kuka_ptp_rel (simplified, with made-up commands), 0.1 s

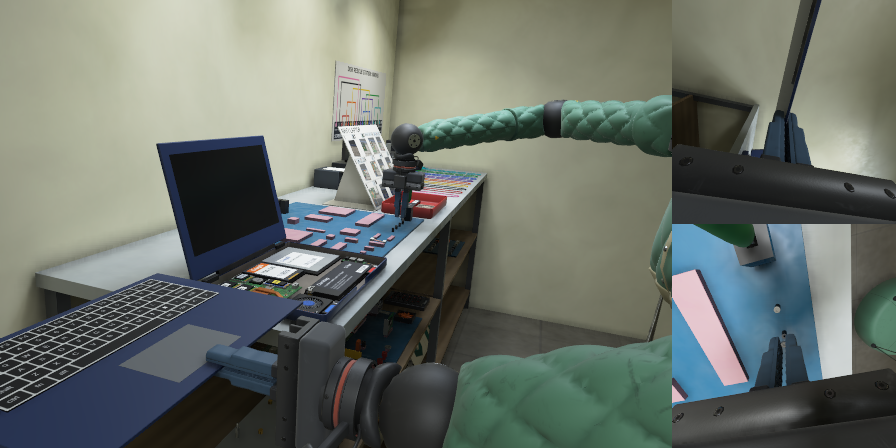R joints 92 63 -100 107 -92 81 -46, 736 -392 46, 0 0 -100, -100 0 0, 6. L joints 60 97 -92 121 -57 -40 50, 654 613 89, 100 0 0, 0 0 100, 3. Torso joints 602. Base. Camera 392 999 343, 35 -91 -23, -93 -37 6

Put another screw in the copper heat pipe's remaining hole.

R: PTP_REL {A1 0.21, A2 -0.09, A3 0.16, A4 0.11, A5 0.17, A6 0.30, A7 0.18}
R: GRIP(0.0)
L: GRIP(0.0)
